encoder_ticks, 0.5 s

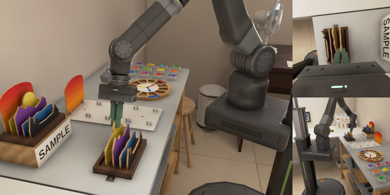R joints -63 42 86 24 41 -67, 304 477 915, -14 32 -94, 92 39 0, 4. Torso joints 477. Base. Camera -205 981 1344, 55 -71 -43, -79 -61 0
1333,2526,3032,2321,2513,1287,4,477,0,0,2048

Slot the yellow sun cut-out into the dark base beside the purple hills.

1333,2537,3032,2324,2504,1282,14,477,0,0,2048
